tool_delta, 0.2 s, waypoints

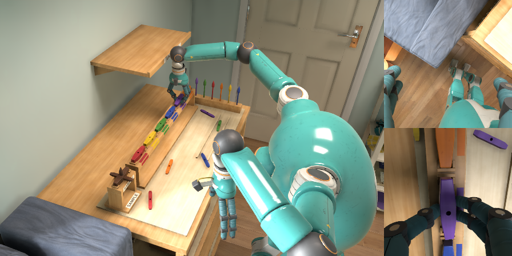R -21 919 1505, 4 100 6, 95 -2 -31, 16, tips 0 -17 145, 12 16 146, -12 16 146. L 110 771 683, 0 100 0, -23 0 97, 126, tips 0 75 145, 12 -74 147, -12 -74 147. Base. Camera 1063, 3 59 81, 100 -4 0

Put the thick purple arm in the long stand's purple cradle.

R498501503500494505485t500512496i500491496m500491497 L500500500 B500500500
